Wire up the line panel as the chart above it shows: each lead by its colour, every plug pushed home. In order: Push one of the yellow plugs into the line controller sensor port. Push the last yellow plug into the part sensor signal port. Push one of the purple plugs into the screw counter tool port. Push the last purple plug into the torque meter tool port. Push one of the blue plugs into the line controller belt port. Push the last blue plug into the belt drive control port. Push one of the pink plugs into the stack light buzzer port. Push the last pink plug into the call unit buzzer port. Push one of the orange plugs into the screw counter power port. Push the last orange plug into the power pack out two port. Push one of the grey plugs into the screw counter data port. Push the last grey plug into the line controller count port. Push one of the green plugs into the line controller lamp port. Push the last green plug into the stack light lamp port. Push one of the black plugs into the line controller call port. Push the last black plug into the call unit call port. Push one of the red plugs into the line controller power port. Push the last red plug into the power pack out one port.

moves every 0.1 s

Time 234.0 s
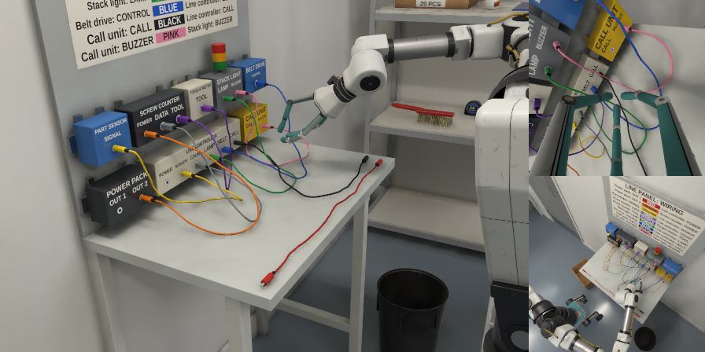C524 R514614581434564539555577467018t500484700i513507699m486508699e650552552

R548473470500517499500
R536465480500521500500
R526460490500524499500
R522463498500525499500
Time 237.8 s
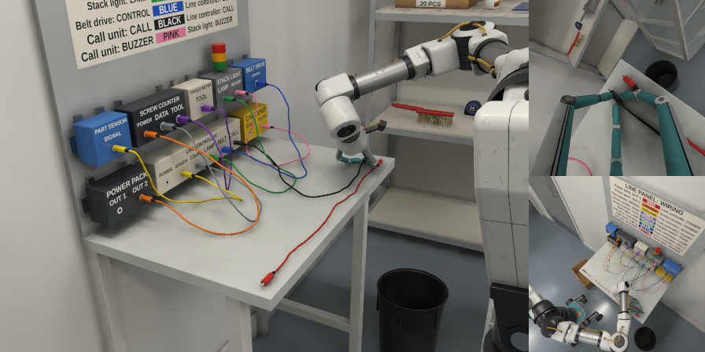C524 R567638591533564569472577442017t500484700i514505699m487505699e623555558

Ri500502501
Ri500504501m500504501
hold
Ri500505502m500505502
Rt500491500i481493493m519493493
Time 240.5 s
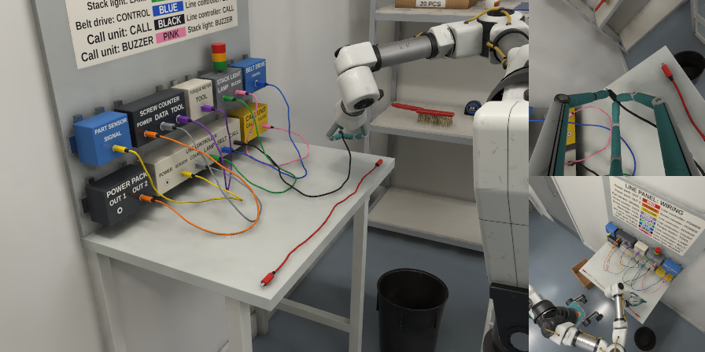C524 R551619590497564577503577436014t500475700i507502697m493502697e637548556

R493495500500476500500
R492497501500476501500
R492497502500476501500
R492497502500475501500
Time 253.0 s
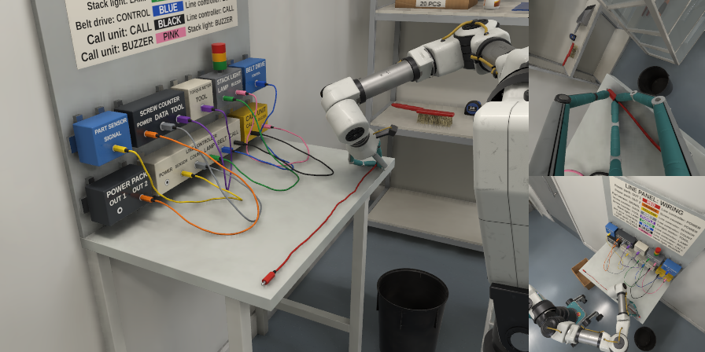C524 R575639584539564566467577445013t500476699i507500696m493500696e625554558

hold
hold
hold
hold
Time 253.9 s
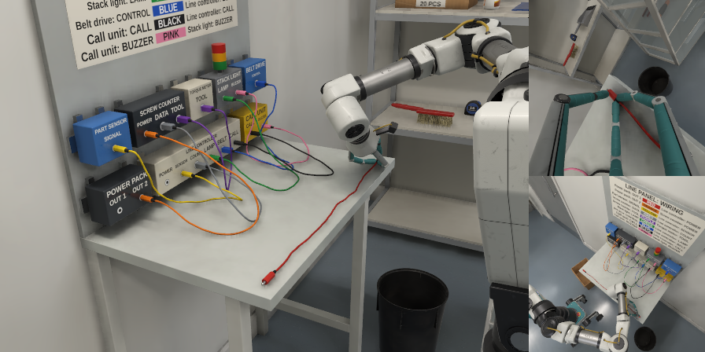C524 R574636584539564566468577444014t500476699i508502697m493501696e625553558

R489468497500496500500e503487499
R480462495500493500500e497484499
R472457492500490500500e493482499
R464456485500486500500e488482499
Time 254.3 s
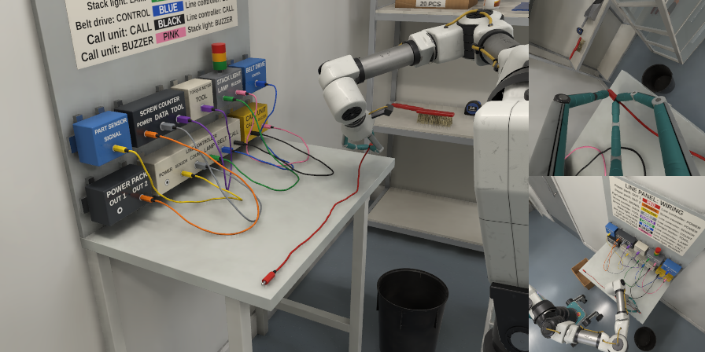C524 R567623583532565569472576441014t500476699i508502697m493501696e625548558

R459456476500482500500e486482499
R456461466500479500500e481474498
R455466459501477500500e476471497
R455473454501476500500e472473497
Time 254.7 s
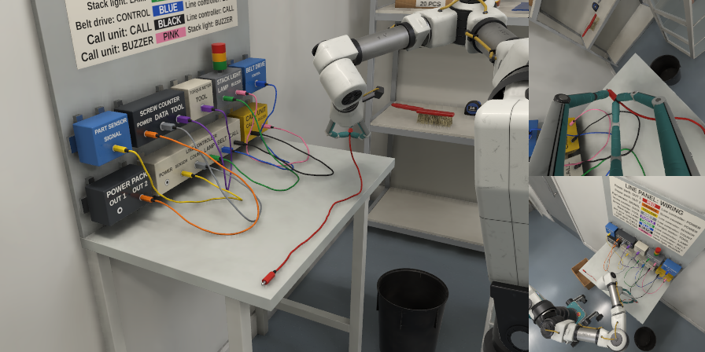C524 R552611572515564575487576437014t500476699i508502697m493501696e618540557

R455480451500476499500e471479495
R455485451500476499500e470485496
R455489450500475500500e470487495
R454492449500475500500e468488494
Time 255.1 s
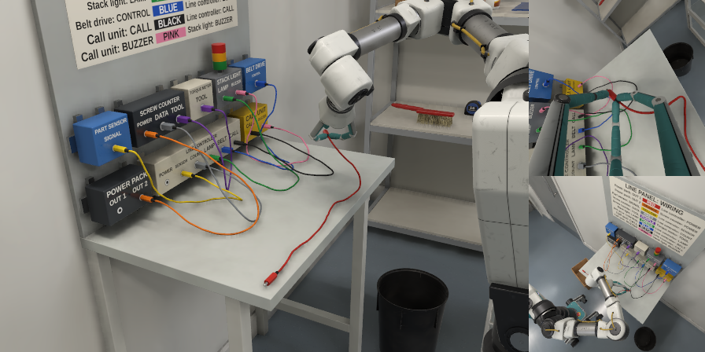C524 R535606555493564576506577436014t500476699i508502697m493501696e606533554

R454495449500475500500e466490493
R453498450500476500500e466494493
R453499450500476500500e467495491
R454500450500476500500e468496492
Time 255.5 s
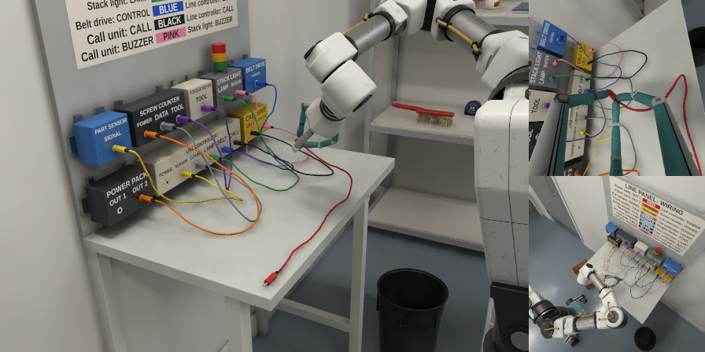C524 R519606538473564572524577441014t500476699i508502697m493501696e593530551

R453503451499475500500e471497491
R453504452499475501500e473498492
R454509452500475501500e473504493
R454517457500475500500e476508495
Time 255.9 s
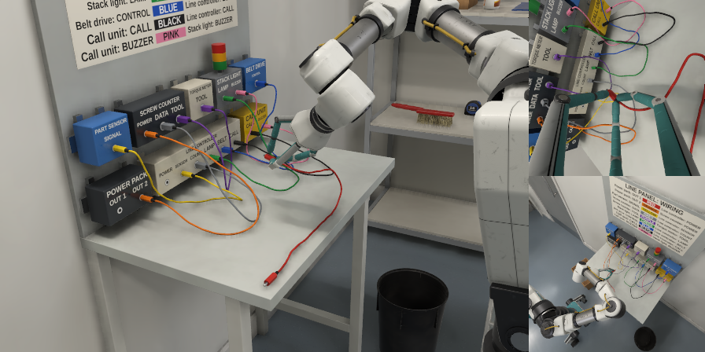C524 R502608521453564561539577449014t500476699i508502697m493502696e582529547

R453524464500475500500e480513496
R450528479500477500500e488519501
R445528497499480500500e496520504
R442523515499484501500e502519506
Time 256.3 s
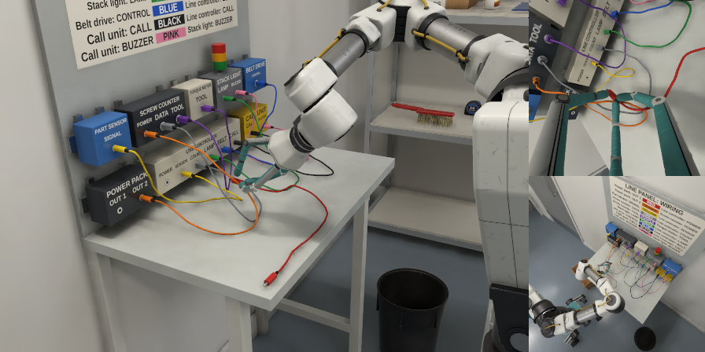C524 R484618513440565547552576461014t500476699i508502697m493502696e575534545

R442518527500488501500e502515505
R444514533500490501500e500514503
R447511534500492500500e498513502
R453509531500494500500e496511501
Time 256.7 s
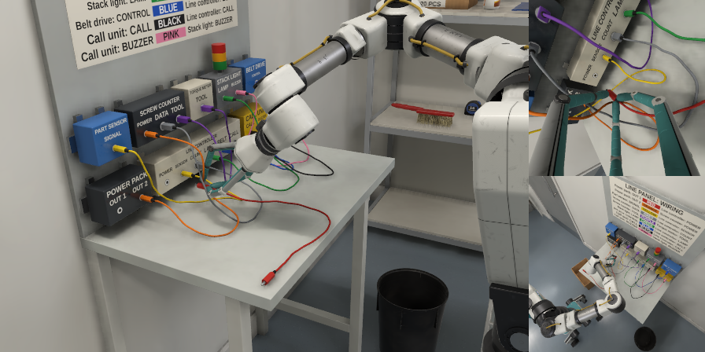C524 R465623522436565540556576466014t500476699i508502697m493502696e574538546

R460506527500496501500e492510498
R468504521
R475502516
R485500510
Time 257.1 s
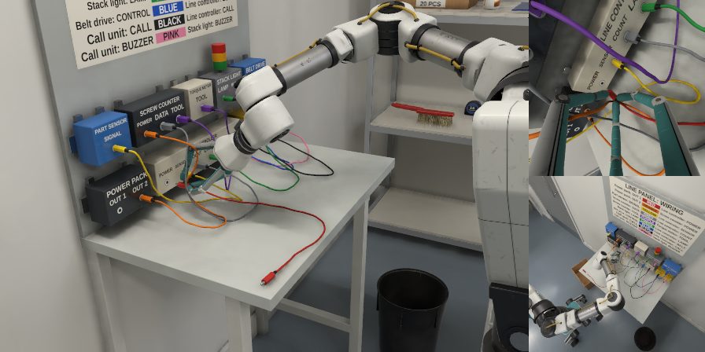C524 R454625529434565539556576468014t500476699i508502697m493502696e571541544

hold
R498498500
hold
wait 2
R496500500499501499500
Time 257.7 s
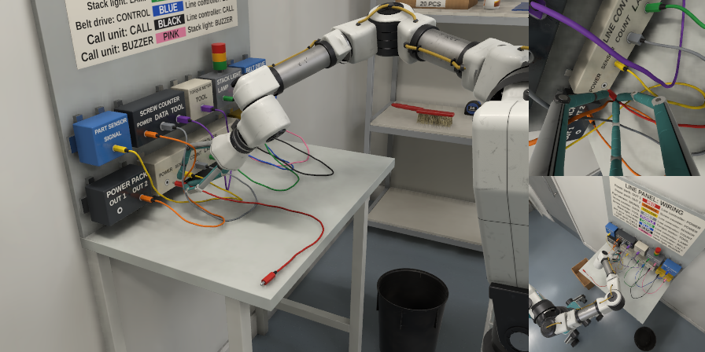C524 R452625530434564539556577468014t500476699i508502697m493502696e570542544

R493500502499502498500
R490500503499502498500
R491500504
R493500503
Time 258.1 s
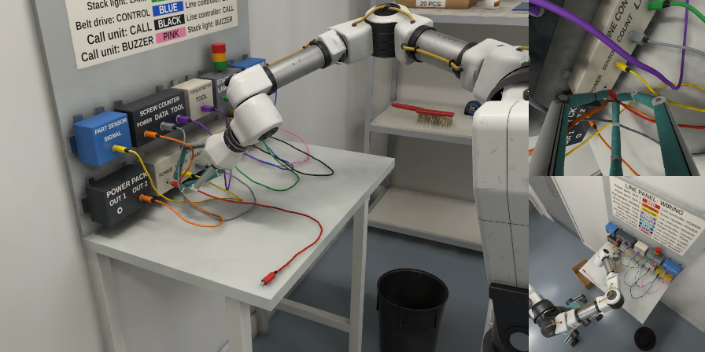C524 R450625531436566539557575466014t500476699i508502697m493502696e568542543

R494499503
R494498503
R494497503
R495497502
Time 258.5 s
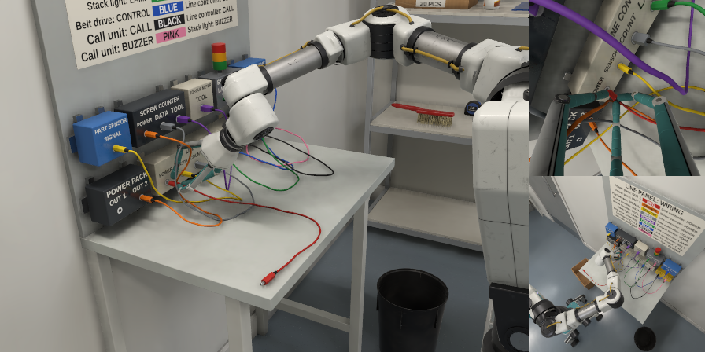C524 R448625532436566539557575466014t500476699i508503697m494503696e567543543

hold
hold
hold
R496497502500500499500
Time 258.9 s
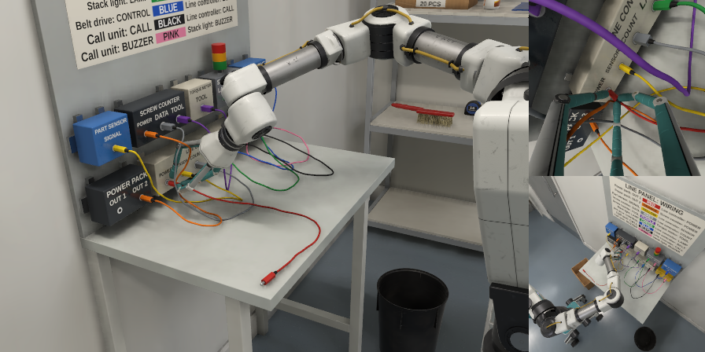C524 R447625533436566539557575466015t500476699i508504697m494504697e567543542

R494495503499500499500
R492494505
R491493506
R491494507e495499497
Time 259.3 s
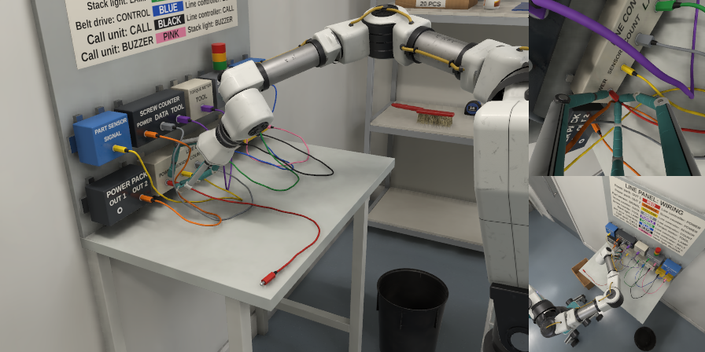C524 R446624533437568538558574465017t500476699i508507698m494507697e566542542

R490494508i489493496m511493496
R490495508i489491496
R491496507m510491496
Ri489492496m511492496
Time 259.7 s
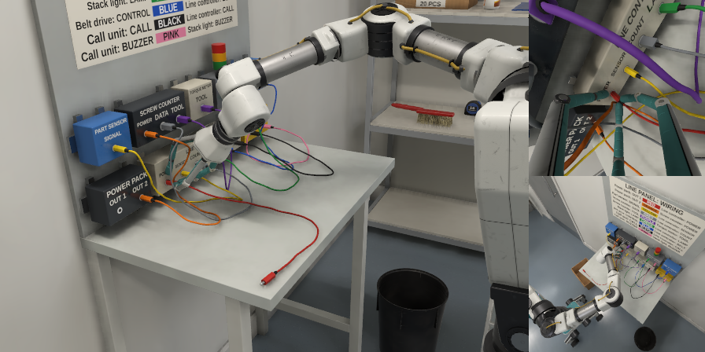C524 R445623534437568538558573465020t500476699i509509698m494509697e566541541

R492496506
hold
hold
R497501503t500503500i506497502m492497503
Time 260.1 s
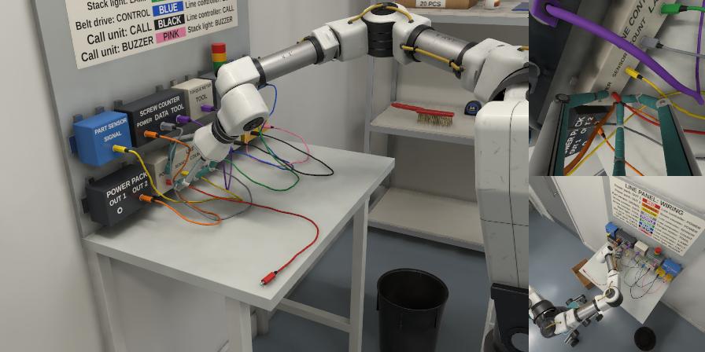C524 R444623534437568538558573465022t500476699i509512698m494512697e566541541

R500504500t500505500
R503506497t500505500m493496502
R507506493t500505500
R509501492t500504499i494496498m506496498
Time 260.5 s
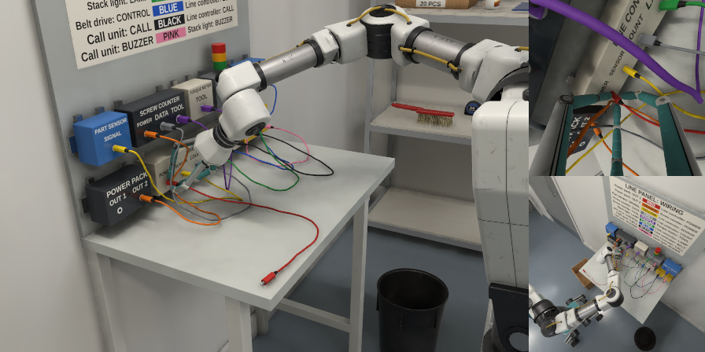C524 R445625534437567538558574465020t500483699i514508700m487508699e566542542

R508499494t500514495i480488492m520488492
R506493495t500521491i471483486m529483486
R507486494t500497502i505504502m493505502
R514480490t500491504i508509503m491508503e509486502
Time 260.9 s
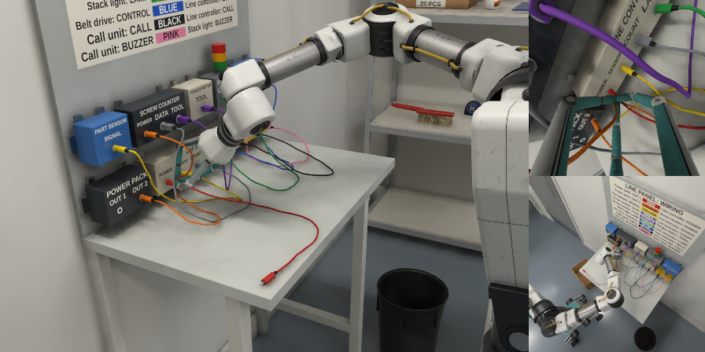C524 R448622532437567538557574465006t500489698i507503697m492504698e567541543

R522478484t500490505i510509504m489508504e514484504
R532481478t500497501i504502501m496502501e517484505
R541485473t500501500i499499500m501499500
R549488469
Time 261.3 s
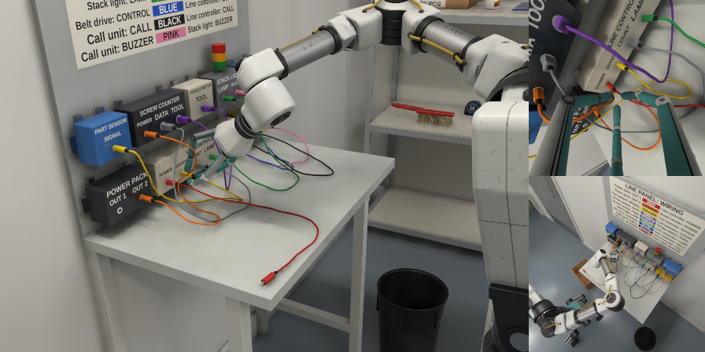C524 R459617526436567538557574465020t500484700i514508700m486508700e573536544

R555490465501498500500e527489509
R558491463501496501500e530491510
R559490463501493501500e534490510
R555483464501489501500e541490510
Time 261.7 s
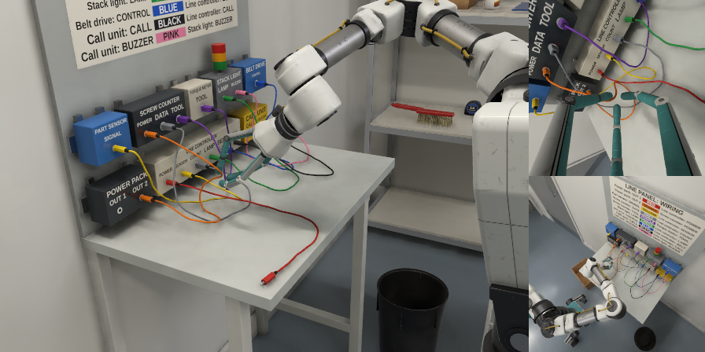C524 R478614515433566535558575469019t500483700i513508700m486508700e582532548

R548474466501484500500e548485509
R534464470500480499500
R521460475499478497500
R509462476499477497500
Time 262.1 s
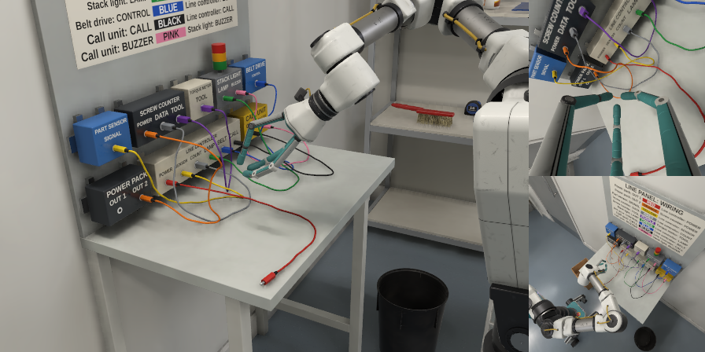C524 R489603505428567520564575483019t500484700i513508700m486508700e598527551

R505466473499476497500
R504474467499475497500e527495501
R505480464499475497500e521497501
R506488460499475497500e513500501
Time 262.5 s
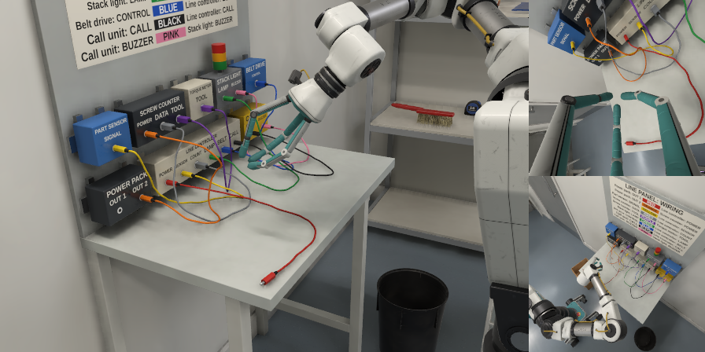C524 R492594493428570499570572502019t500484700i513508700m486508700e607524551

R507493457500475498500
R507499455500475498500
R507503455500475498500
R507508458500475499500
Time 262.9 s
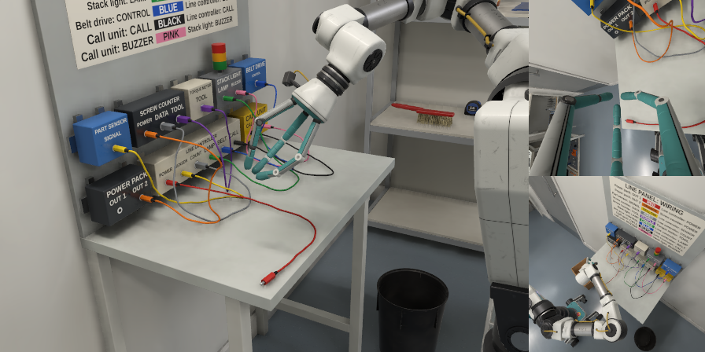C524 R495595478433572480568570522019t500484700i513508700m486508700e607525552

R508514461500475500500
R508523466499475501500
R508531470498475502500
R508540476497476503500e500545511
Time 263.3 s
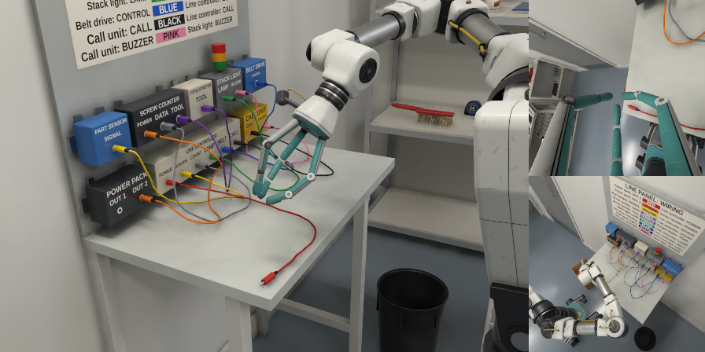C524 R498603466441571461559571540019t500484700i513508700m486508700e604533554

R508547481497476504500
R507552486497478504500
R505555491497480504500
R504552496497484504500
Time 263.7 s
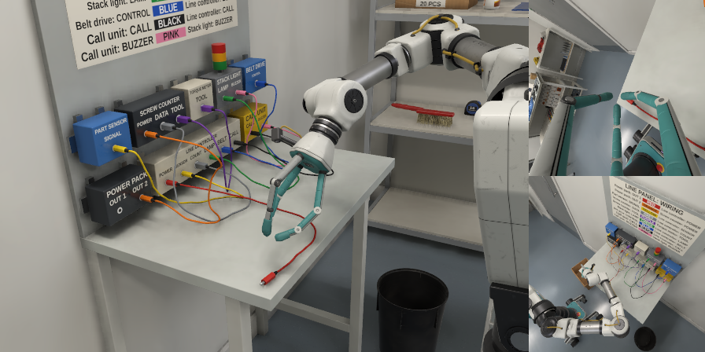C524 R501618461450568446546574549019t500484700i513508700m486508700e603550557

R503547500497489503500
R503537502498494502500
R503529502
R503517501500499501500
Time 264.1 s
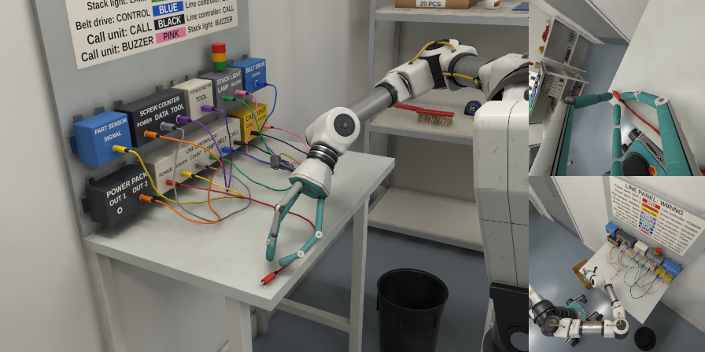C524 R502632461454565439539576551019t500484700i513508700m486508700e605565557

hold
hold
hold
hold
R498499493500501500500
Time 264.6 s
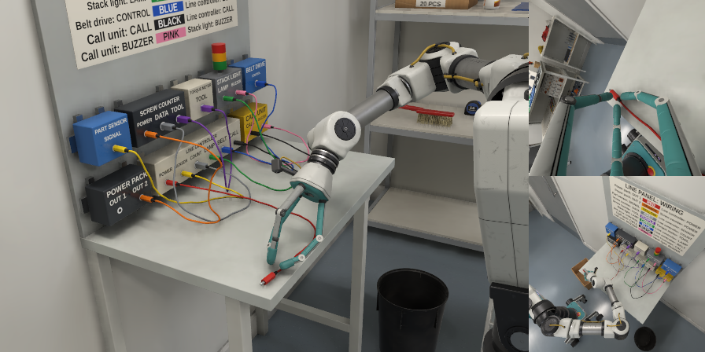C524 R503634462454564439539576551019t500484700i513508700m486508700e605566557

R497500488e492496500
R496505486500501500500
R496510488500501500500
R497512492
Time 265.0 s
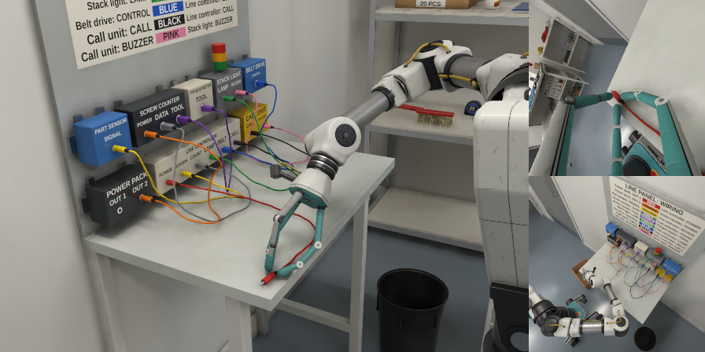C524 R501636458453564440540577551019t500484700i513508700m486508700e601565557

R499512496
R500508497
Rm500501500
hold
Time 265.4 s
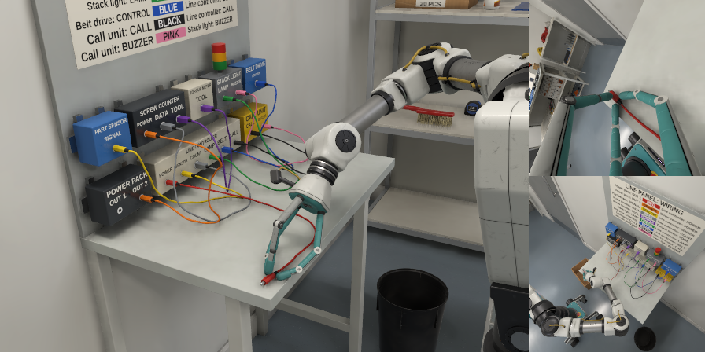C524 R501638458452564440540577550016t500484700i513504699m487504699e601566556

Ri500504501m500504501
Ri501505501m500505501
Ri501506501m499506501
Rt500491500i481493493m519493493
hold
Ri486495495m514495495
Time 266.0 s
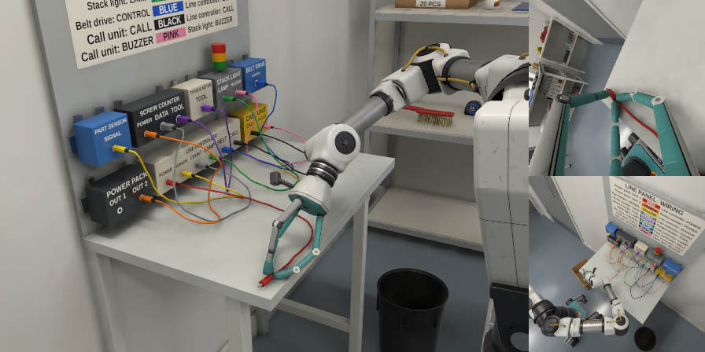C524 R501639457453564440540577550013t500476700i507500697m493500696e600567556

Ri488500496m512500496
hold
hold
hold
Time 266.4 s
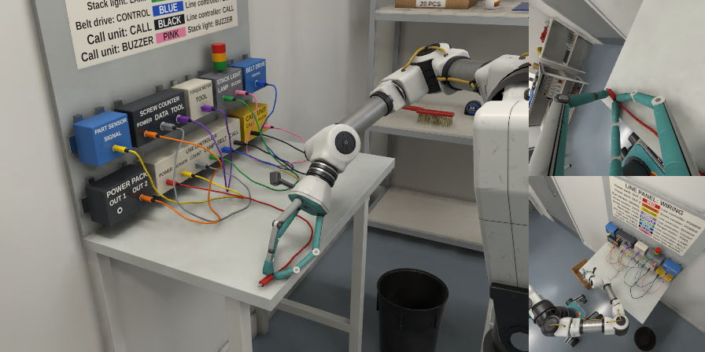C524 R501639457453564440540577550014t500475700i507501697m493501697e600567556

hold
hold
hold
R500493499
R500486499
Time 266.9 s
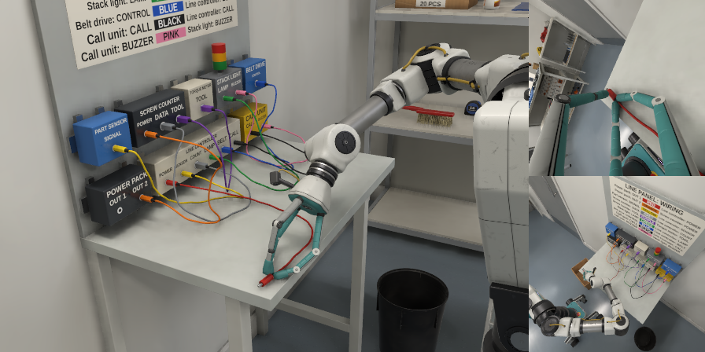C524 R501638457453564440540577550014t500475700i507501697m493501697e600567556

R499477503501502500500
R497472509501505499500
R494468518501509499500
R491466524501513499500e514470502
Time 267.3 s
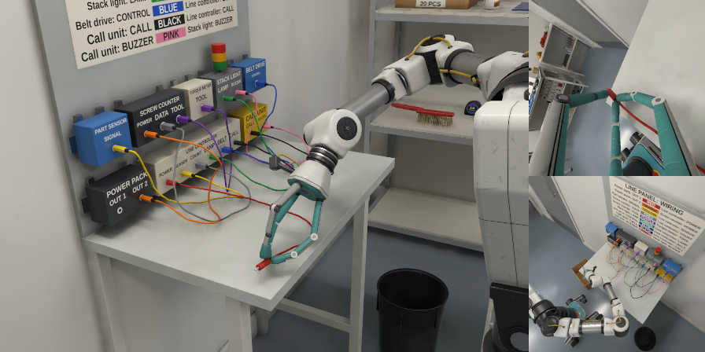C524 R500630461450565443543576549014t500475700i507501697m493501697e602561557

R488469523501517499500
R486474517501520499500
R485481509501522499500e488463495
R485486503501523499500e484473496
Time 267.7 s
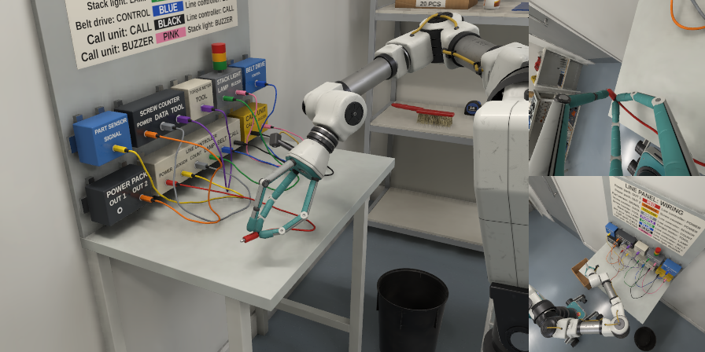C524 R495621468440566455553575540014t500475700i507501697m493501697e602548556

R484490501500524500500e478488494
R482492500500525501500e476500496
R480494500500525501500e471508495
R479495500500526501500e465512493
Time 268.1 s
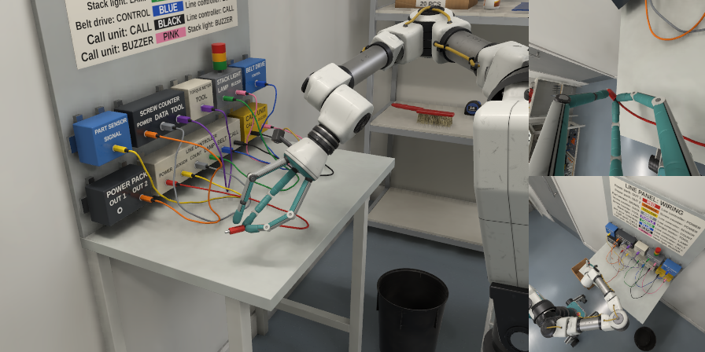C524 R489619470431566470561575526014t500475700i507501697m493501697e594546554

R479496500500525501500e461511491
R479497499500525501500e457511488
R479497499500525501500e454509484
R479497499501525501500
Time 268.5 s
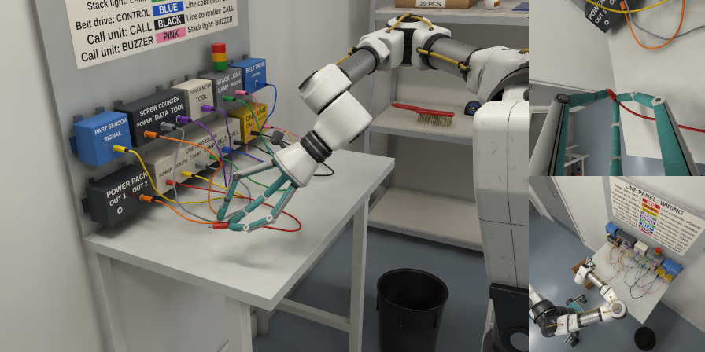C524 R481618471425566493565576505014t500475700i507501697m493501697e579549550

R479497499501525501500
R479498499501524501500
R477498501501524501500
R473499504501524501500e456505472
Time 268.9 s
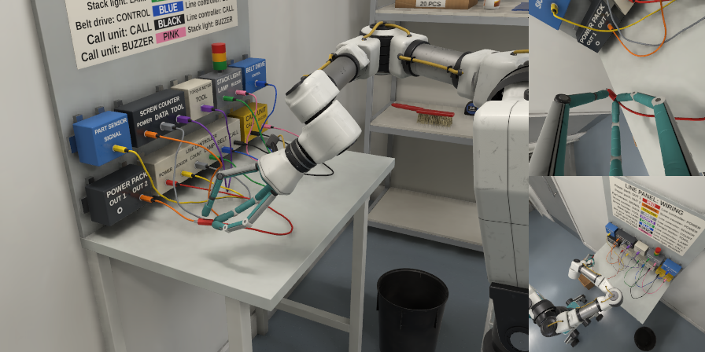C524 R474618473425565512564576490014t500475700i507501697m493501697e563552541

R463502513500522500500e464505475
R453506521500518500500e472507479
R447509528500514499500e480510485
R445510531500511499500e484511487
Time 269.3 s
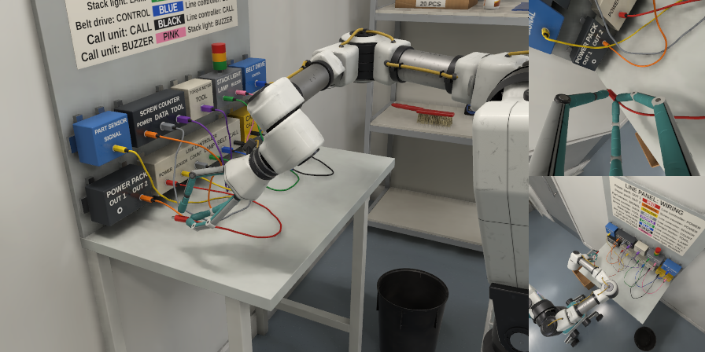C524 R462619478430565530560576474013t500475700i507501697m493502697e552554533

R447510532500508499500e486511488
R450509530500506500500e487510488
R456508526500504500500e489509490
R462506522500503501500
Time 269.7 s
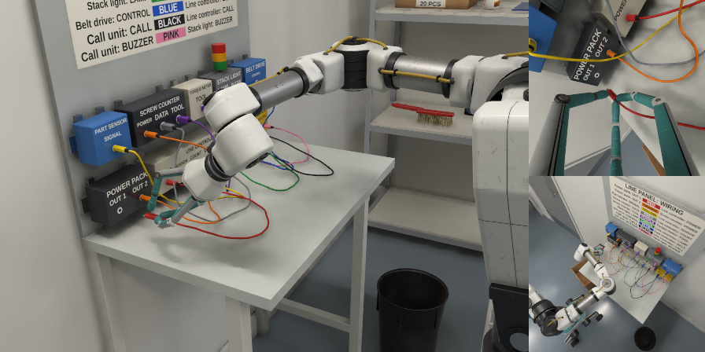C524 R442623490435566537558575468013t500475700i507502697m493502697e548557528

R470503518
R477501513
R486500508
hold
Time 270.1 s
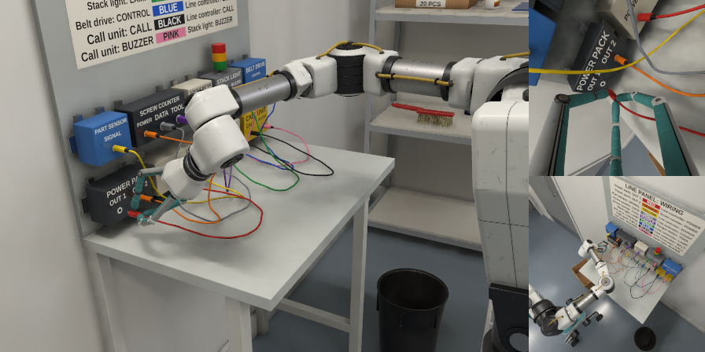C524 R433625495435566537557575467013t500475700i507502697m493502697e545559526

hold
hold
hold
R498500501501501501500
R495500503
